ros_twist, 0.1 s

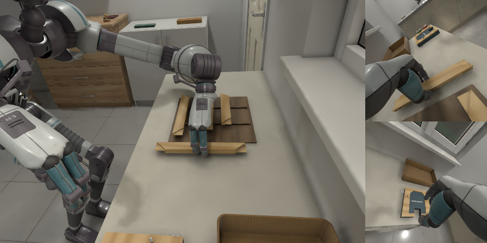R 586 -465 225, 0 0 -100, 97 -25 0, 54, tips 21 20 153, 30 95 155, 6 96 155. L 736 -77 36, 0 0 -100, -17 99 0, 31, tips 22 -33 153, 30 -83 154, 5 -84 154. Camera 902 -680 548, -28 78 -55, 96 28 -9

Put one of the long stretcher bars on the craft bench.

right_twist: {linear: {x: 0.000, y: 0.000, z: 0.000}, angular: {x: 0.00, y: 0.00, z: 0.00}}
right_gripper: {position: 0.054}
right_thumb: {thumb_x: 0.000, thumb_y: 0.000, thumb_z: 0.000}
right_index: {index_x: 0.000, index_y: 0.000, index_z: 0.000}
right_middle: {middle_x: 0.000, middle_y: 0.000, middle_z: 0.000}
left_twist: {linear: {x: 0.001, y: 0.002, z: -0.040}, angular: {x: 0.00, y: 0.00, z: 0.00}}
left_gripper: {position: 0.016}
left_thumb: {thumb_x: 0.000, thumb_y: 0.000, thumb_z: 0.000}
left_index: {index_x: 0.000, index_y: 0.000, index_z: 0.000}
left_middle: {middle_x: 0.000, middle_y: 0.000, middle_z: 0.000}
